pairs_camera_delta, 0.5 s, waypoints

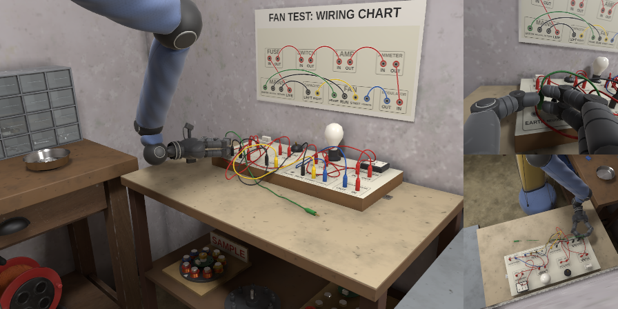R -21 -39 1418, 83 -14 54, 55 23 -80, 2, tips 0 -13 159, 15 10 161, -15 13 161. Base. Camera 496, -4 -95 -32

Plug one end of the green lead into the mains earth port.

position x=-20 y=-4 z=+16 rotation rx=+0.0 ry=+0.0 rz=+0.1 grip=-2 thumb thumb_x=+0 thumb_y=+17 thumb_z=-11 index index_x=+0 index_y=-14 index_z=-8 middle middle_x=+0 middle_y=-15 middle_z=-8 | base forward=+0 left=+0 turn_left=+0.0
